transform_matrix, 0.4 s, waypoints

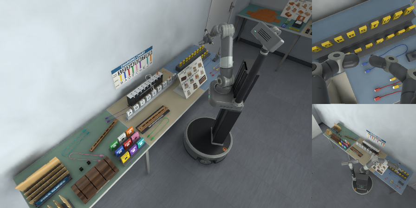R 256 -639 325, 32 -45 -83, -83 -55 -3, 16, tips 0 -21 158, 30 125 157, 0 19 160, -30 125 157. Base. Camera 437 1264 1442, 12 -63 -76, -98 -18 0
matrix: 0.447 -0.834 0.324 0.256 -0.702 -0.551 -0.451 -0.639 0.555 -0.026 -0.831 0.325; gripper: 0.016; thumb: 0.000 -0.021 0.158; index: 0.030 0.125 0.157; middle: 0.000 0.019 0.160; ring: -0.030 0.125 0.157
base: 0.000 0.000 0.000

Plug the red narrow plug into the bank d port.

matrix: 0.447 -0.834 0.324 0.257 -0.701 -0.551 -0.452 -0.638 0.555 -0.025 -0.831 0.325; index: 0.030 0.124 0.158
base: 0.000 0.000 -0.232
